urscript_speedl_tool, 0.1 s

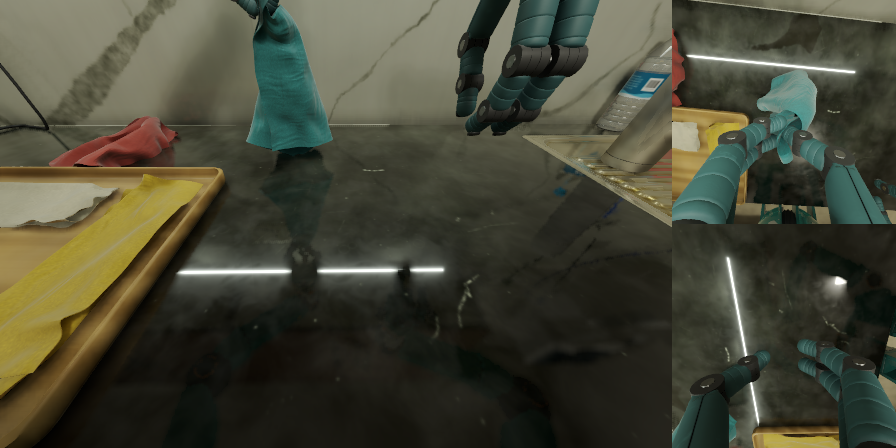R 133 59 226, 1 100 1, 1 1 -100, 30, tips 0 -24 145, 12 23 146, -12 23 146. L -89 -20 385, 1 100 8, 100 -1 5, 0, tips 0 6 146, 12 -5 148, -12 -12 146. Base. Head 0 42. Camera 1052, 0 67 74, 100 0 0

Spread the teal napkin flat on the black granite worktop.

speedl(in_tool([0.000, 0.000, 0.000, 0.00, 0.00, 0.00]), a=5) # right
rq_move(194) # right
set_thumb([0.000, 0.000, 0.000]) # right
set_index([0.000, 0.000, 0.000]) # right
set_middle([0.000, 0.000, 0.000]) # right
speedl(in_tool([-0.086, 0.091, -0.108, 0.01, -0.11, 0.05]), a=5) # left
rq_move(255) # left
set_thumb([0.000, 0.000, 0.000]) # left
set_index([0.000, 0.000, 0.000]) # left
set_middle([0.000, 0.000, 0.000]) # left
set_base([0.000, 0.000, 0.00])
set_head([0.00, 0.00])
